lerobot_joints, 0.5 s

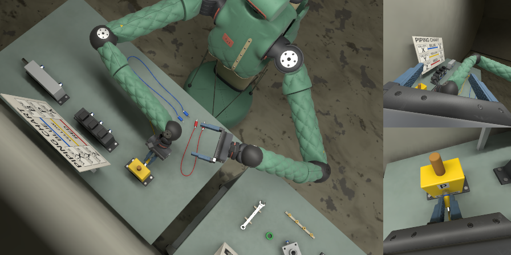R joints 94 25 -98 107 -132 82 91, 837 39 60, 68 -5 -73, -6 -100 1, 14. L joints 58 56 -30 122 -71 42 -17, 695 172 380, 36 -93 -7, -93 -36 -3, 110. Torso joints 578. Camera 1049 239 1634, -28 -9 -95, -63 77 11
{"right_j1.pos": 94.2, "right_j2.pos": 25.0, "right_j3.pos": -98.1, "right_j4.pos": 106.9, "right_j5.pos": -132.5, "right_j6.pos": 81.6, "right_j7.pos": 91.1, "right_grip.pos": 12, "left_j1.pos": 58.1, "left_j2.pos": 55.8, "left_j3.pos": -30.3, "left_j4.pos": 121.7, "left_j5.pos": -71.2, "left_j6.pos": 41.7, "left_j7.pos": -16.5, "left_grip.pos": 100, "t1.pos": 577.8}

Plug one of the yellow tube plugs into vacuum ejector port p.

{"right_j1.pos": 94.0, "right_j2.pos": 25.2, "right_j3.pos": -98.1, "right_j4.pos": 107.2, "right_j5.pos": -133.2, "right_j6.pos": 81.2, "right_j7.pos": 91.6, "right_grip.pos": 28, "left_j1.pos": 58.1, "left_j2.pos": 55.8, "left_j3.pos": -30.3, "left_j4.pos": 121.7, "left_j5.pos": -71.1, "left_j6.pos": 41.7, "left_j7.pos": -16.5, "left_grip.pos": 100, "t1.pos": 577.8}
